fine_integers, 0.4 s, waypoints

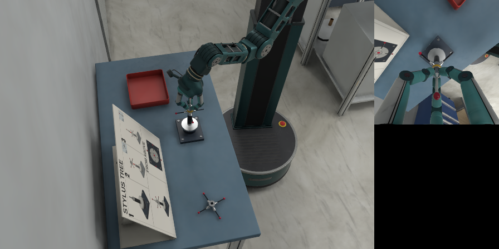R 369 -437 170, 0 0 -100, -36 93 0, 11, tips 0 -14 152, 12 7 152, -12 7 152. Base. Camera 1251 -513 1254, -59 4 -81, 6 100 1
36888,-43687,17044,-5821,30862,5,1119,0,-1382,15184,1225,708,15210,-1188,686,15182,0,0,0

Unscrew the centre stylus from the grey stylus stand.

36874,-43659,17097,5015,31046,60,1905,0,-1930,15140,1695,977,15158,-1624,965,15138,-1,0,0
